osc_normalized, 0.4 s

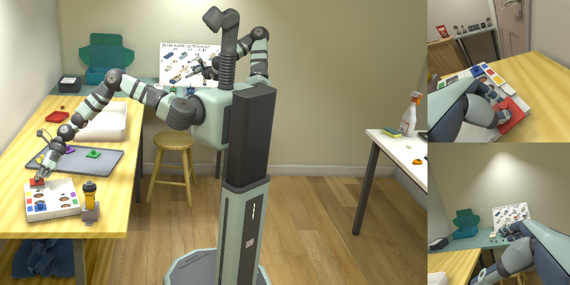R 521 -207 312, 80 42 -42, 54 -82 20, 81, tips 13 -10 103, 18 89 104, 3 90 105, -11 90 102. L 373 660 54, 28 51 -81, 89 -45 2, 4, tips 13 -28 104, 14 -52 105, 6 -38 53, -8 -35 47. Base. Camera -1135 1197 911, 65 -63 -41, -67 -74 7

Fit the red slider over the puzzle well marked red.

[0.000, -0.002, 0.000, 0.000, 0.000, 0.000, -1.00, 0.000, 0.000, 0.000, 0.000, 0.000, 0.000, 0.000, 0.000, 0.000, 0.000, 0.000, 0.000, -0.165, 0.055, -0.039, -0.004, -0.007, 0.004, 1.00, 0.000, 0.000, 0.000, 0.000, 0.000, 0.000, 0.000, 0.000, 0.000, 0.000, 0.000, 0.000, 0.000, 0.000, 0.000]
